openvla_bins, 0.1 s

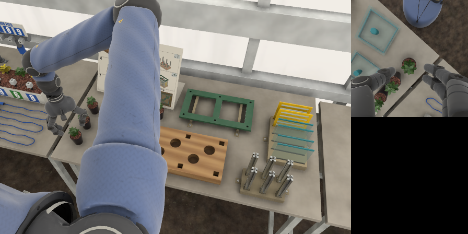R -443 38 1226, 1 62 79, -93 30 -22, 68, tips 0 -46 176, 15 44 178, -15 44 178. Base. Camera 1111, -1 -61 -79

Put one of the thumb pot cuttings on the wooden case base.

128 135 137 128 127 128 115 128 128 128 128 128 128 128 128 128 128 128 128
